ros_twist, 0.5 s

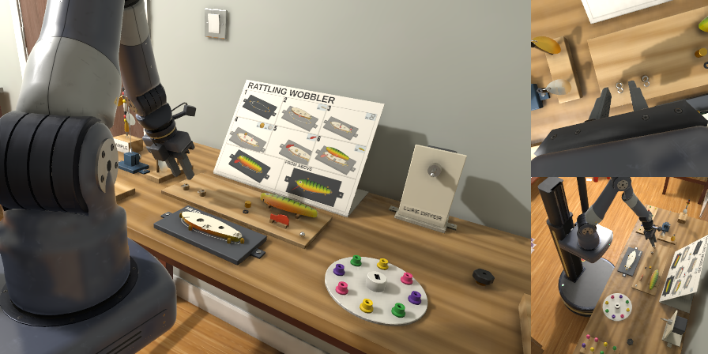R 449 239 61, 44 -2 -90, 14 -99 9, 34. Base. Camera -111 -426 421, 75 54 -38, 61 -79 9

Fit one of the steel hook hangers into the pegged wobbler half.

twist: {linear: {x: 0.000, y: 0.001, z: -0.011}, angular: {x: 0.00, y: 0.00, z: -0.03}}
gripper: {position: 0.021}
cmd_vel: {linear: {x: 0.000, y: 0.000}, angular: {z: 0.000}}
